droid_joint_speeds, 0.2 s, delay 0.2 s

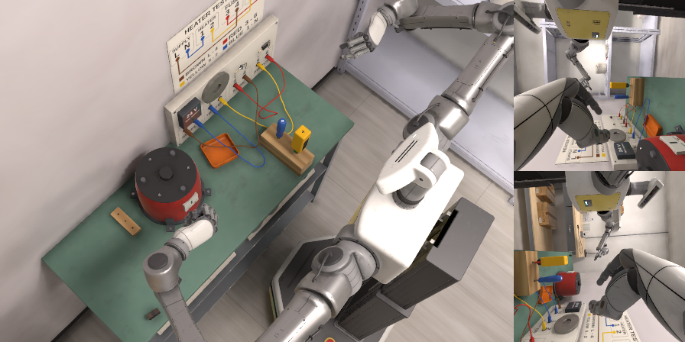R joints 45 119 -77 114 11 68 6, 438 -396 372, 61 55 -57, -45 84 32, 19, tips 15 26 134, 17 76 135, 7 47 80, -10 43 71. L joints 49 103 -71 117 -2 53 16, 482 286 337, 56 -58 -59, 58 78 -23, 19, tips 14 -26 134, 16 -76 136, 7 -47 80, -11 -44 71. Torso joints 773. Base. Camera 135 641 1755, 19 -36 -92, -81 -58 6

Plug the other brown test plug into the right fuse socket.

[0.00, -0.01, 0.00, -0.01, 0.00, 0.00, 0.00, 0.81, 0.000, 0.000, 0.000, 0.000, 0.000, 0.000, 0.000, 0.000, 0.000, 0.000, 0.000, 0.000, -0.12, 0.33, -0.06, -0.23, 0.17, 0.55, -0.22, 0.82, 0.000, 0.000, 0.000, 0.000, 0.000, 0.000, 0.000, 0.000, 0.000, 0.000, 0.000, 0.000, 0.000, 0.000, 0.000, 0.00]
